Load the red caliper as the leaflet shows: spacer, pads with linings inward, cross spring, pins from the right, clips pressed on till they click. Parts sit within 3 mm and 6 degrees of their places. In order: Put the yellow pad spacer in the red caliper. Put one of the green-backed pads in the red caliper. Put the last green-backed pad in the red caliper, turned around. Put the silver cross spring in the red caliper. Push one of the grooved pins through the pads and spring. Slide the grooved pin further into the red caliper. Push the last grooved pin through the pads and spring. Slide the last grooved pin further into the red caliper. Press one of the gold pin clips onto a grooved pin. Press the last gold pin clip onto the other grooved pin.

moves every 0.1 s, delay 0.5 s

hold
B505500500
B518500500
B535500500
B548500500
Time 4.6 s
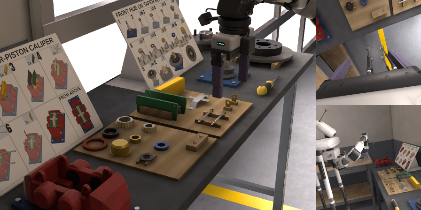C524 R543608519500600501557500582110e609575573

B552500500
B546500500
B532500500
hold
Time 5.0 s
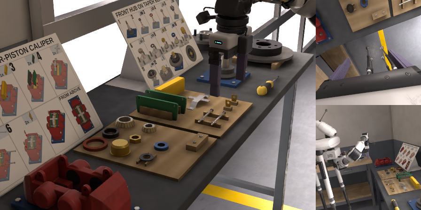C524 R538607522499600501557500582110e604575576

hold
hold
hold
hold
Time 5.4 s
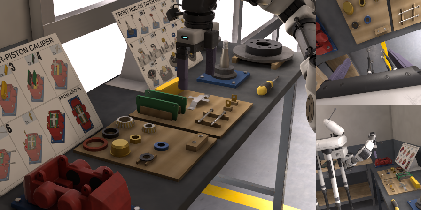C524 R522608533500600500557500582110e589575587

hold
hold
R498503516500502500500
R495507535500505500500
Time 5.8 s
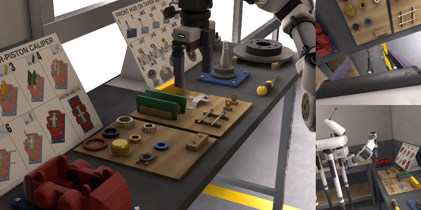C524 R523607533500600501557500582110e589575587

R494512553500511500500
R493515561500517500489
R492517565500523500500
R492518566501527500478e520508502
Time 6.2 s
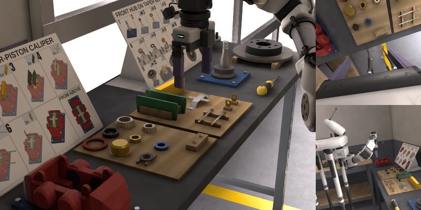C524 R522608537500600501559500581110e589576587

R492519566501531500500e517506501
R492520566501533500484e511506501
R491520566500534501500e506506501
R492521566501534501488
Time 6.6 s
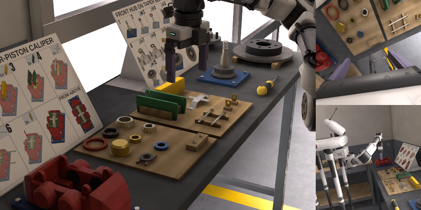C524 R519613558500600500574500568106e598583590

R492521566501535500500
R492522566501535500492
R491523565501534501500
R492524565501531501500
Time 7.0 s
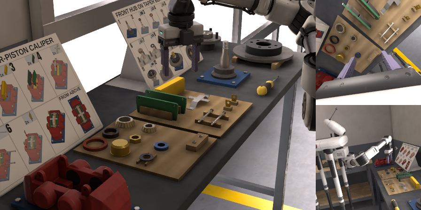C524 R516621583501600499595500530076e602586591

R492524563501528501500
R492525561501525500500
R492524553501521500500
R493523544501515501500
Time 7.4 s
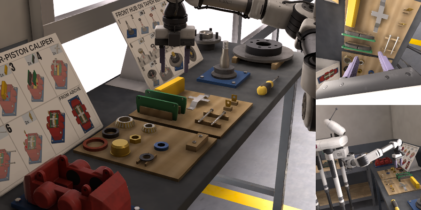C524 R513630609501600499599499483056e599589592

R495518531502509501500
R497513521
R497508511
R498505506
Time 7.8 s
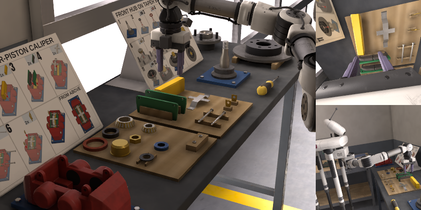C524 R510642635501600499585499448056e589594593

hold
hold
hold
R503505499500501500500
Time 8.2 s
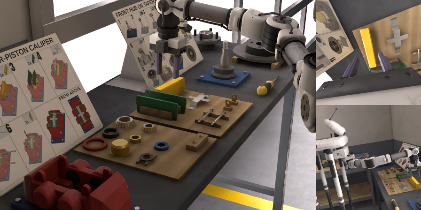C524 R509647642500600500583500444056e584597593

R506510498
R507511498
R504509499500501500493
R502511500
R500515499500500500490
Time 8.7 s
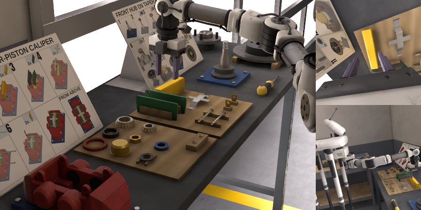C524 R509647643500600500583500443056e584598593

R500514500
R500510500
R500505500
hold
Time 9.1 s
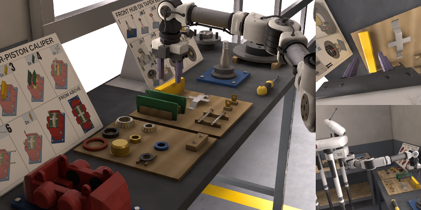C524 R511651642500600500582500442056e587600594

hold
R500500500500500500460
R500500500499500500460
R500500500499500500460
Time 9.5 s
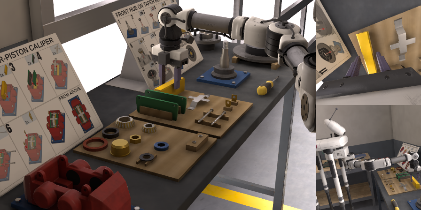C524 R511656642500600500582500443046e587602594

R500500500500500500463
hold
hold
R500499500
R500492500
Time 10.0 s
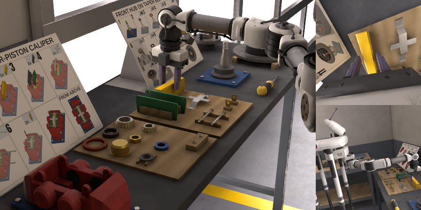C524 R511656642500600500582500443030e587602594

R500483500
R500478500
R500479500
R500484500
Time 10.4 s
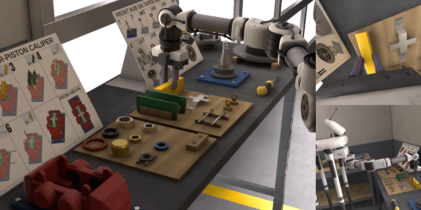C524 R511656642500600500582500443027e587602594

R500490500
R500495500
hold
hold
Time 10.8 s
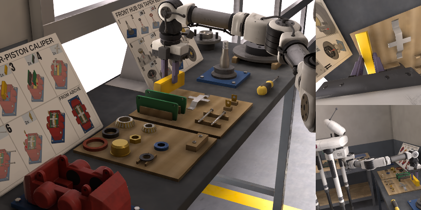C524 R511648642500600500582500443027e586598593

hold
R497486491
R493471480500499500500
R488459465500495500500
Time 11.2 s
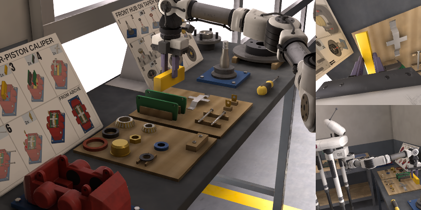C524 R511646642500600500582500443027e586597593

R485458455500490500500
R482461447499487500500
R481464443499485500500
R480467441499483500500
R480470439499481500500
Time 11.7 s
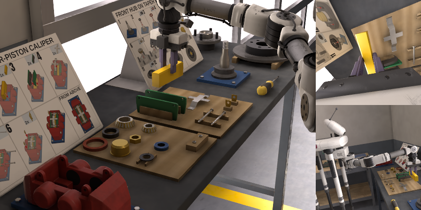C524 R509637635500600500583500445027e587592592

R479473438499480500500
R479476438499479500500
R478478437500478500500
R478480436500478500500
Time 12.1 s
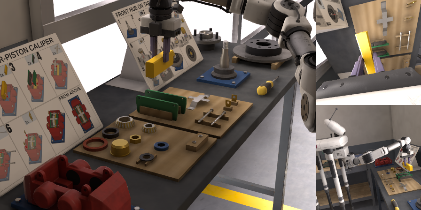C524 R502622614500600500593500462027e586584590

R478482435500477499500
R479484436499477499500
R479487436499477500500
R478488435499477500500
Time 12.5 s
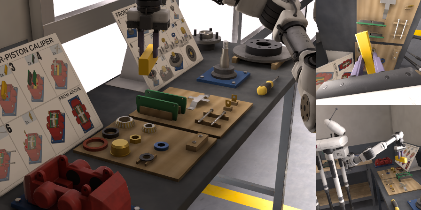C524 R492611586500600500600500494027e579579587

R478491434500476500500
R478493434500477500500
R478497435500477501500
R478499435499478501500
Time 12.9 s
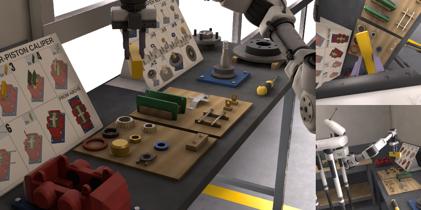C524 R485605564500600500598500521027e567575582

R478504435499479500500
R478508435500480500500
R478514436500481500500
R479519438500482501500
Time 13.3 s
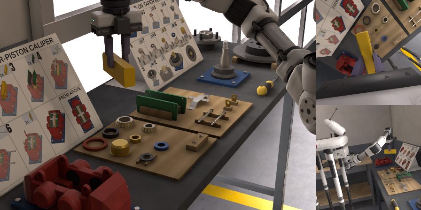C524 R476602537500600500586500552027e552573574

R480528443499484500500
R482535448499486500500
R486540459500489500500
R490539471500492501500
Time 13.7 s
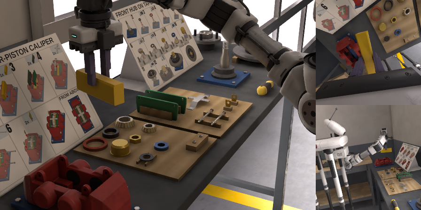C524 R466606508501600500565499576027e536574561

R494532483500495501500
R496523490
R498515495
R499508498
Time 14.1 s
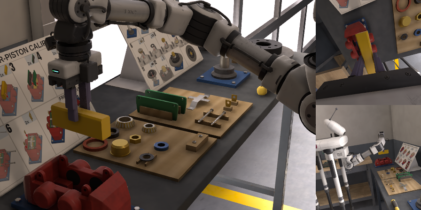C524 R460618490501600500552499586027e523581550

R500503500
hold
hold
hold
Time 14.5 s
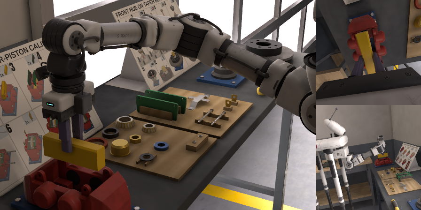C524 R458629485500600500548500588027e520586548

R500508500
R500518500
R500528500501500499500
R499532500
R500533500500500500500
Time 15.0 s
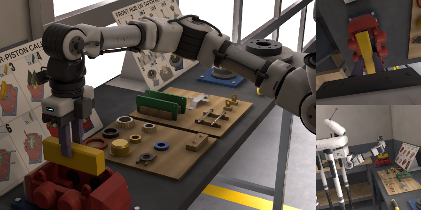C524 R458630485500600500548500588027e520586548

R500531501
R500524501
R500517500
R500510501
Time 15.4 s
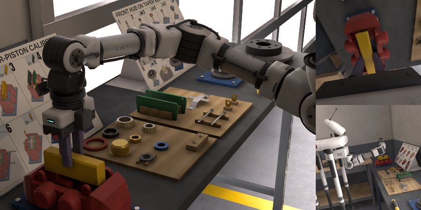C524 R458639485501600501548499588027e519590549

R500505501
hold
hold
R501501501501500500511
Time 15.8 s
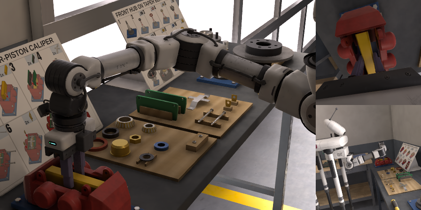C524 R458649485501600500548500588027e519596550

hold
hold
hold
hold
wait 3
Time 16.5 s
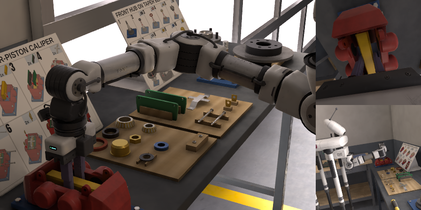C524 R458651485500600500548500588027e519596551

hold
R500483499
R501467502
R505466514
R511479530
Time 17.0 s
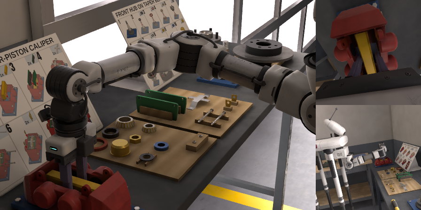C524 R458651485501600501548499588038e519596551

R517488547500501499500
R521491557
R523493563e541496543
R523496563e543497540
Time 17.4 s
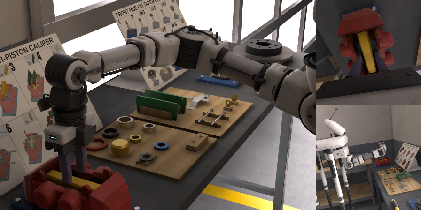C524 R459641487500600501547499588038e520591551

R523498563500501500500
R524500563500501500497
R524500564
R523500564
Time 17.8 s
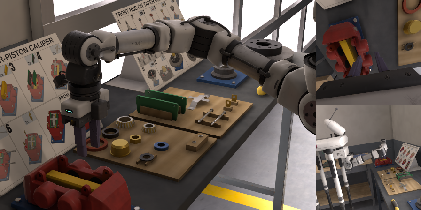C524 R466637508501600501548499588038e533590566

R523501563500501500500
R523503563
R523504563
R523505564501501500500
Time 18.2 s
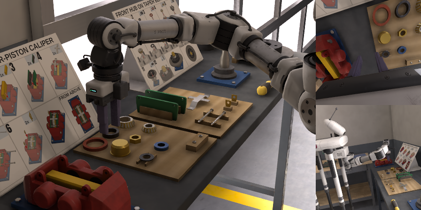C524 R476637533500600500549500587038e551591581

R523506564
R523507563500501500500
R523508562
R522510560
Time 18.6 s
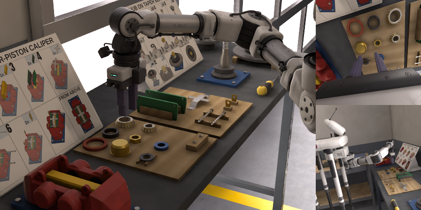C524 R485638558500600500550500587035e568594589

R520511552501501500500
R516512543
R511511531
R507509521
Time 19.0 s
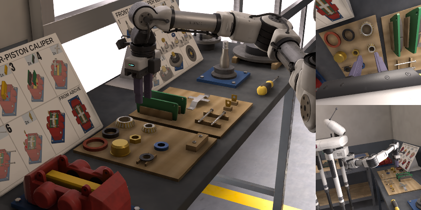C524 R495641587500600499551501586035e582597593

R503506511
R502504505
hold
R500501501
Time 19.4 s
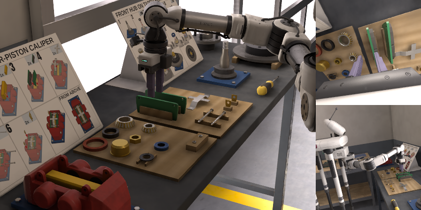C524 R501645602500600500551500586035e589600594

hold
hold
hold
R500509499500498500500
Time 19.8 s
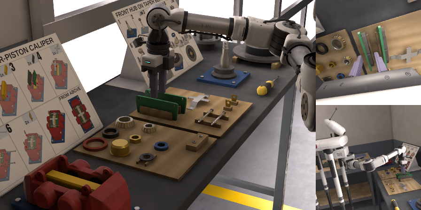C524 R502647605500600500551500586035e590601594

R499517498500497500500
R499520499500497500500
R499515500
R500508500
hold
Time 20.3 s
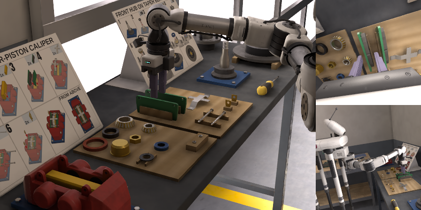C524 R502649604500600500550500587035e590602594

hold
R500500500500500500465
hold
hold
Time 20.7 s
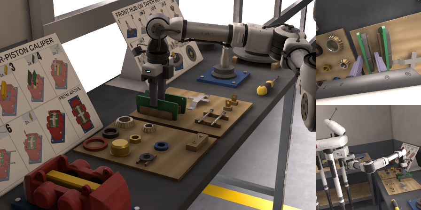C524 R502654604500600500548500587035e590605595

hold
hold
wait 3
R500495500
R500486500
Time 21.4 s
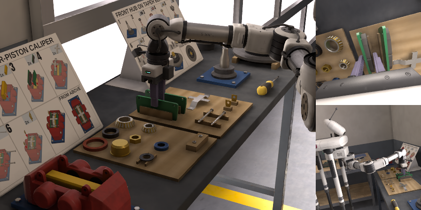C524 R501654604500600500548500588017e590605595

R500478500
R500475500
R500478500
R500484500
R500490499
hold
